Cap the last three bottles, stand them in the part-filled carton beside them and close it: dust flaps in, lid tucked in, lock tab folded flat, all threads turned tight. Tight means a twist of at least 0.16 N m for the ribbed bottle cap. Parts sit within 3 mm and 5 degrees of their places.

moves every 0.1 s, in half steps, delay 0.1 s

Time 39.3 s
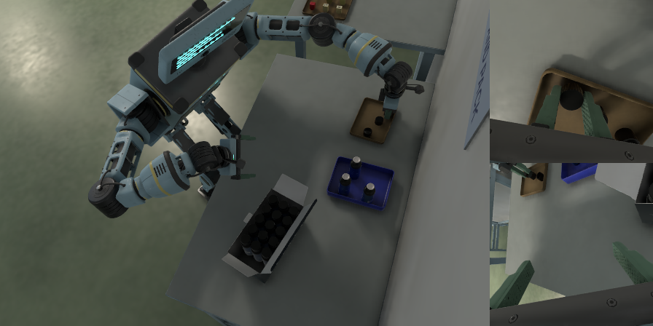C560 R463787412559572536493549413110e358761370 L586832475500600500468500405029e528766525

hold
R502500500500500500460
R514504499496502498460 L500492500
R530508501493506493460 L500480500
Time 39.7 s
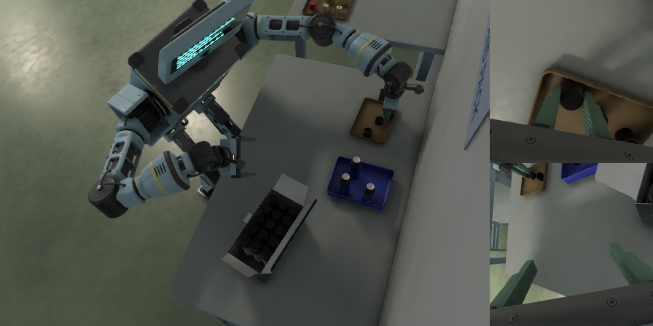C560 R464787412560572536493549413094e358761370 L586832475500600500468500405029e528766525

R558516503487512489463 L492466503
R588522504481518484500e568482502 L481452510
R606524508476522480500e588476508 L466450521
R614524508472524475500 L449456530
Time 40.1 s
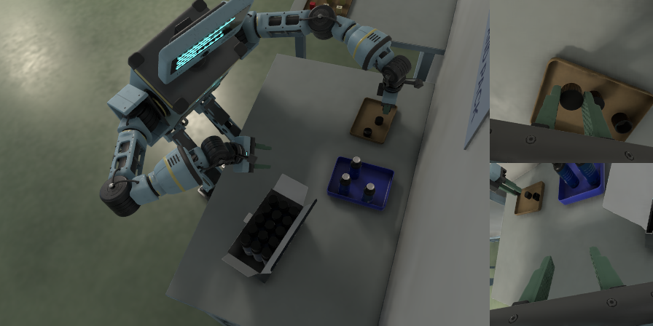C560 R479791412569569521488540409050e367760370 L583824476500600500468500405029e529761529

R614530506472524475500 L449466530
R612534506472524477500 L460478520
R608542504472526477500 L477492510
R606548504472526477500 L492498503
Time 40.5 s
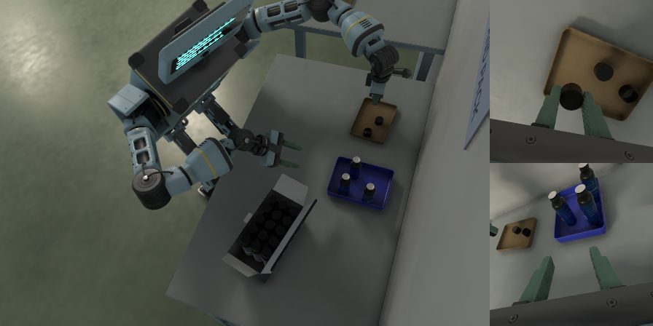C560 R503798414581558494477523405050e391760374 L573817481500600500468500405029e529754543

R602552503472526477500
R600554505472526479500
R594554504472526479500
R588552504474526482500
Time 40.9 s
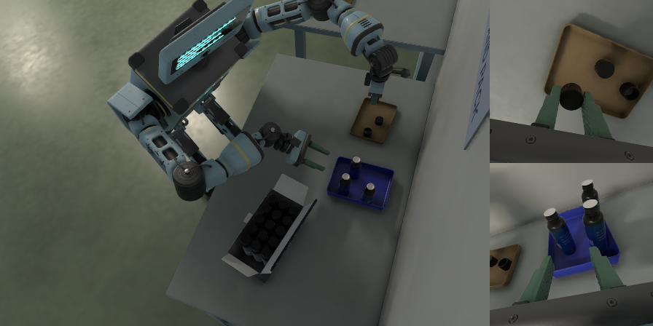C560 R523808415585543471463510407050e415772385 L573817482500600500468500405029e529753544

R570542504479522484500
R548528504485514489500
R524514500490508495500
R508506499496504498500
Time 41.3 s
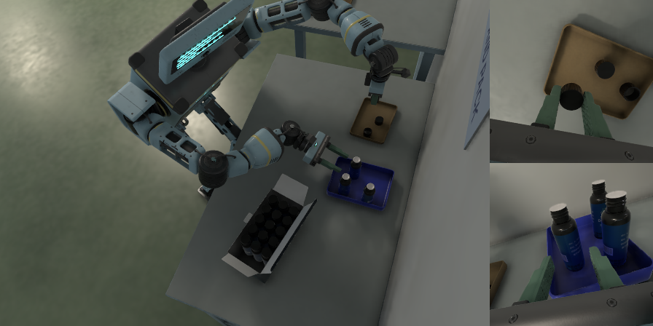C560 R539817416583527452450500413050e430783400 L573817482500600500468500405029e529753544

hold
hold
R504502496
R513506493
